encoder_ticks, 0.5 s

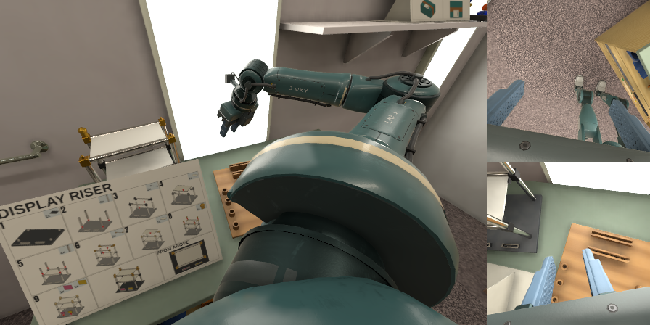R joints 77 112 -73 115 -96 65 25, 354 -554 266, 47 -15 -87, -31 -95 0, 36. L joints 119 68 -107 107 -77 97 -142, 415 339 300, 0 0 -100, 0 -100 0, 110. Torso joints 481. Base. Head -64 38. Camera 67 -78 571, 34 -71 -62, -90 -44 0
2926,3321,1213,3359,961,2787,2331,36,3405,2820,835,3266,1177,3152,437,110,481,0,0,2048,1320,2484

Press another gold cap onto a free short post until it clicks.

2961,3531,1100,3317,1080,2745,2068,36,3405,2820,835,3267,1176,3151,438,110,482,0,0,2048,1320,2484
